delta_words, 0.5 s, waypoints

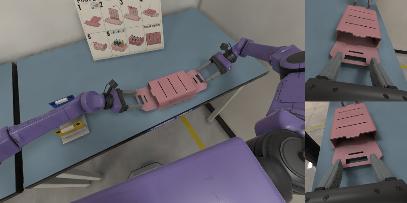R 263 580 488, -77 55 -33, -40 0 92, 64. L -76 580 341, 79 50 35, 40 0 -92, 64. Base. Head -20 60. Camera 615, 0 87 50, 100 0 0

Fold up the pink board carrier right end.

R left 29 up 43 near 12 tipleft 1 L right 28 up 43 away 12 tipaway 0 open 1 B500500500
